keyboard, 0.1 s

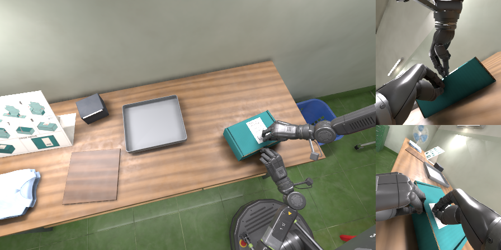R 336 825 324, -33 94 10, -90 -35 25, 0, tips 15 48 122, 24 52 126, 6 53 125, -10 43 56, -22 42 51. L 325 850 272, -35 53 77, 22 85 -48, 0, tips 15 -41 124, 24 -50 125, 6 -50 125, -10 -41 61, -21 -41 55. Base. Camera 910, -2 90 43, 100 3 0

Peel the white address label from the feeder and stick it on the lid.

R> d2 r10 w1 L> a1 r8 s6
